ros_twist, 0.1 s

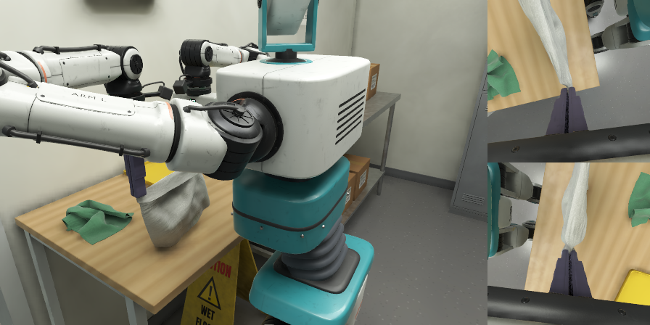R 317 -29 202, 1 1 -100, 100 5 1, 2. L 308 196 203, 0 0 -100, -99 15 0, 2. Base. Camera -230 632 536, 49 -78 -38, -85 -53 -1

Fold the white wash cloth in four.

right_twist: {linear: {x: -0.028, y: -0.105, z: 0.078}, angular: {x: -0.03, y: 0.04, z: -0.07}}
right_gripper: {position: 0.001}
left_twist: {linear: {x: -0.010, y: -0.107, z: 0.072}, angular: {x: 0.01, y: 0.03, z: 0.12}}
left_gripper: {position: 0.000}
cmd_vel: {linear: {x: 0.000, y: 0.000}, angular: {z: 0.00}}
